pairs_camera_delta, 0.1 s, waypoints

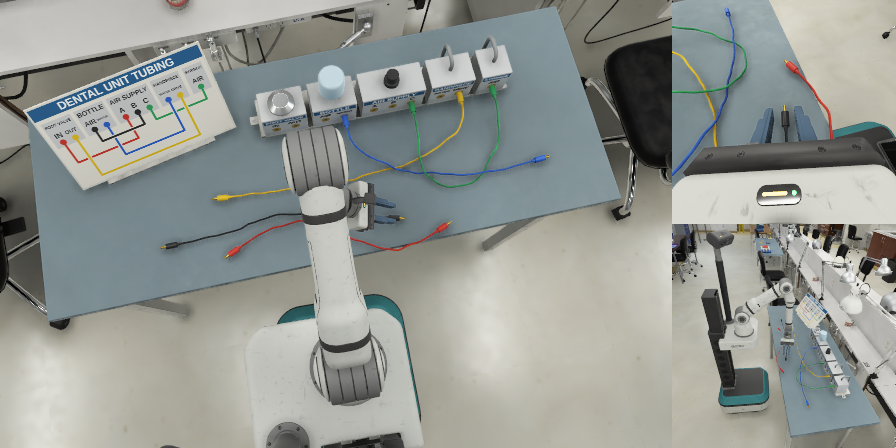R 134 -27 1346, 78 15 61, -2 97 -22, 30. Base. Camera 1367, 0 -22 -98

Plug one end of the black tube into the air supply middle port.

position x=+3 y=+6 z=+27
